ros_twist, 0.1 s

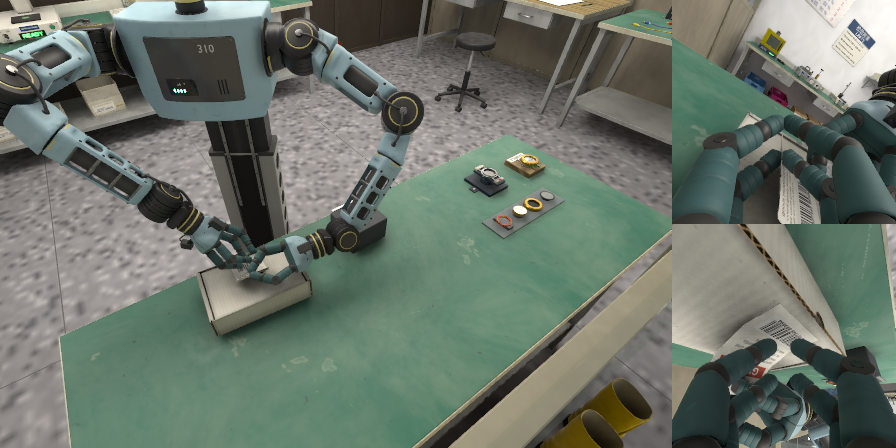R 383 94 100, 6 67 -74, -100 10 1, 11, tips 19 -14 131, 19 13 131, -19 14 131, -19 -14 131. L 444 132 123, 44 -89 -7, -72 -40 57, 0, tips 19 6 130, 19 -7 131, -19 -9 131, -19 4 131. Base. Camera 931 320 752, -71 -1 -70, 0 100 -1

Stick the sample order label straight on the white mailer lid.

right_twist: {linear: {x: -0.001, y: 0.004, z: -0.028}, angular: {x: 0.00, y: 0.00, z: 0.00}}
right_gripper: {position: 0.011}
right_thumb: {thumb_x: 0.000, thumb_y: 0.000, thumb_z: 0.000}
right_index: {index_x: 0.000, index_y: 0.000, index_z: 0.000}
right_middle: {middle_x: 0.000, middle_y: 0.000, middle_z: 0.000}
right_ring: {ring_x: 0.000, ring_y: 0.000, ring_z: 0.000}
left_twist: {linear: {x: 0.000, y: 0.000, z: 0.000}, angular: {x: 0.00, y: 0.00, z: 0.00}}
left_gripper: {position: 0.000}
left_thumb: {thumb_x: 0.000, thumb_y: 0.000, thumb_z: 0.000}
left_index: {index_x: 0.000, index_y: 0.000, index_z: 0.000}
left_middle: {middle_x: 0.000, middle_y: 0.000, middle_z: 0.000}
left_ring: {ring_x: 0.000, ring_y: 0.000, ring_z: 0.000}
cmd_vel: {linear: {x: 0.000, y: 0.000}, angular: {z: 0.00}}
